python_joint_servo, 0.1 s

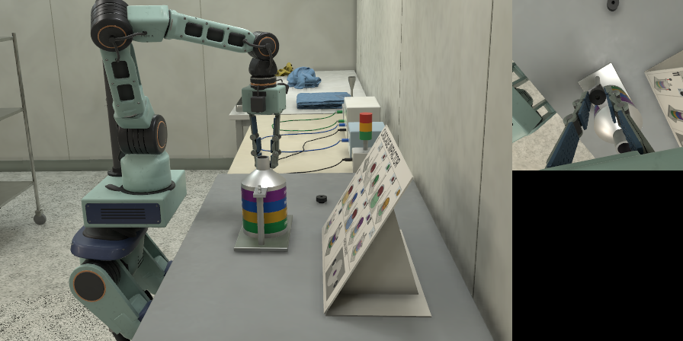R joints 95 36 107 121 -36 74 -48, 363 -74 1029, 0 0 -100, 96 -27 0, 29. Torso joints 304. Base. Camera 501 -1590 1442, -10 95 -28, 99 10 -4
arm.servo_j([1.665, 0.631, 1.863, 2.107, -0.629, 1.298, -0.841])
arm.gripper.move(0.029)
torso.move(0.304)
base.move(0.000, 0.000, 0.000)

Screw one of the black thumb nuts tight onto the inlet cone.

arm.servo_j([1.720, 0.515, 1.834, 2.112, -0.533, 1.224, -0.545])
arm.gripper.move(0.023)
